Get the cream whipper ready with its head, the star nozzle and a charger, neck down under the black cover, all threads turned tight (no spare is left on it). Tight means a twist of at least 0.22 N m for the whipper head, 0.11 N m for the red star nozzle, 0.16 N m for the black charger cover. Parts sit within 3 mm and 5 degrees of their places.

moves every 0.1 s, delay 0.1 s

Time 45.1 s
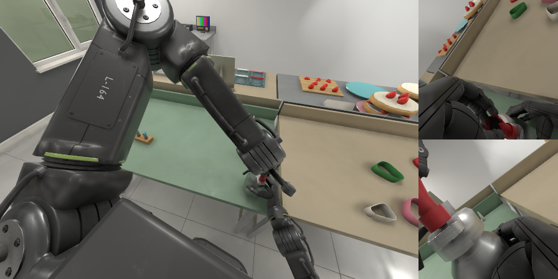C548 R546632309432520571572499570066t514500604i518578605m504579605r490579602l478576591e576625189 L545601301499600500412499452015t513474604i520446605m505447604r492466550l482467546e469516320 E527548

L499500499500548499500t500487496i499506498m500505498r500500498
L500501499499536499500t499490497i499505499m500504499r500499498l500499498e501478485
L500501498499532499500t499491498m500504499e526459464
L502499500500529498500t500488496i499506498m500506498l500499499e541453451
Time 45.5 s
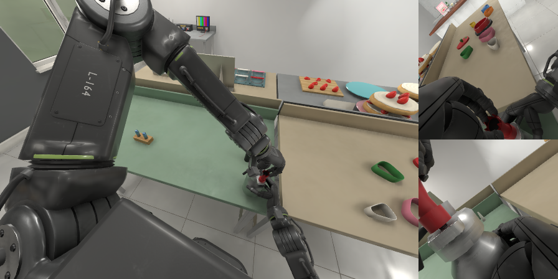C548 R546632309432520571572499569066t514500604i518578605m504579605r490579602l478576591e575625189 L545601300500600499400500502017t512475604i520446605m504446605r492466548l482466543e467509316 E527548

L501499500500527499500t501484495i499508498m500508497r500499499e534468463
L499500500500525500500t502483494i499506498m500507497e519489484
L497501500500524502500t501481493i499506498e507502499
L497501501500523501500t501481494r499499499
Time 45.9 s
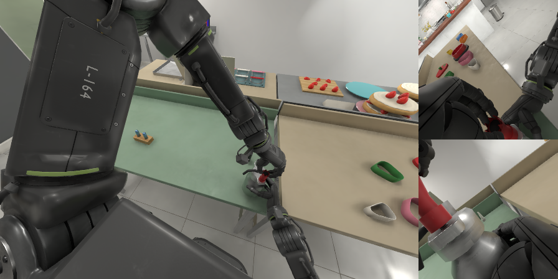C548 R546632309432520570572499570066t514500604i518578605m504579606r490579602l478576591e575625189 L545601301501600500406501533016t513476604i520447605m504448604r492465547l482465543e476501307 E527548

L499500500500523501500e503508506
L499500499500522500500t501479492i499509497m500508497
L500501499500526500500t501480493e502514512
L500501499500535500500t501481493i499508497m500507497e502522519
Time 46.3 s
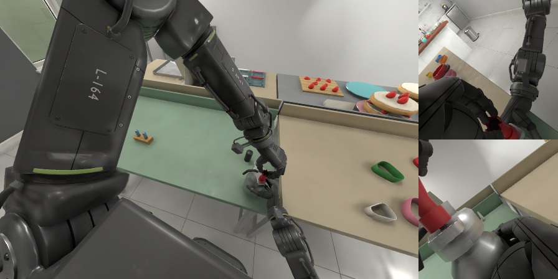C548 R546632309432520571572499569066t514500604i518578605m504579606r490579602l478576591e575625189 L545601301501600500418501558015t512475604i520447605m504447604r491464547l482465543e476504310 E527548

L499501500500534501500t501488497i499505499m500504499e499527523
L499501500500514501500t500498500i500501500m500501500
L499501500500486500500t500501500i500499500m500499500
L500501499500457500500t500501500i500498500m500498500
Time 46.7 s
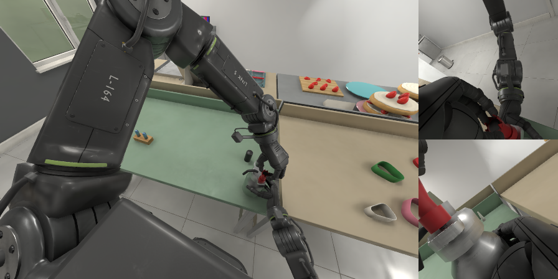C548 R546632309432520571572499569066t514500604i518578605m504579606r490579602l478576591e575625189 L545601301500600499432500574018t513477605i520446605m504447604r491464547l482465543e475510315 E527548

L500500499500438500500t500501499i500497500m500497500
L499500499500428500500t501501499i500497500m500497500
L499499500500425500500t501502499i500497500m500497500
L499499501501424500500e519481472
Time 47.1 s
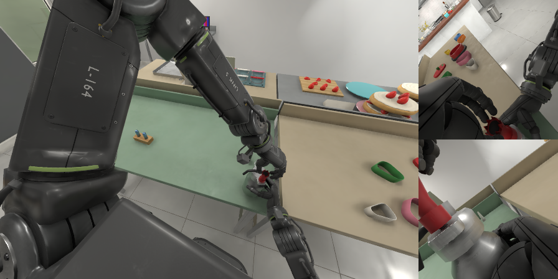C548 R546632309432520571572499569066t514500604i518578605m504579606r490579602l478576591e575625189 L546601300500600499400500505024t512480604i520443605m504443604r491464547l482465543e475501307 E527548

L499499502501424500500i500499500e521497488
L497501501501424501500t501501500m500499500r500500501e521517509
L496501501500425501500e523536524
L495501500500425502500t501500501e533537517
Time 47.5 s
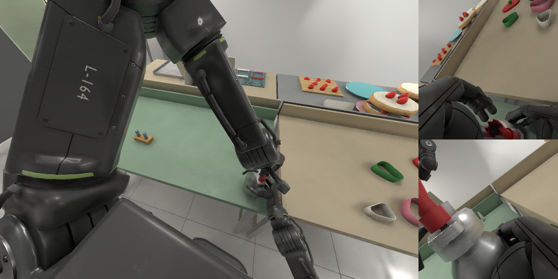C548 R546632309432520571572499569066t514500604i518578605m504579606r490579602l478576591e575625189 L546601301502600499434501425027t513482604i520442605m504442604r491464548l482465543e482504307 E527548

L496501499500425501500r500500501l500501502e540535507
L496500498500425502500i500499500m501499500r500500501l500501503e545523490
L497500497500429501500m501499501r501502504l501502503e543509476
L498499498501438501500i500499501m501499501r500501503l501501504e537497467
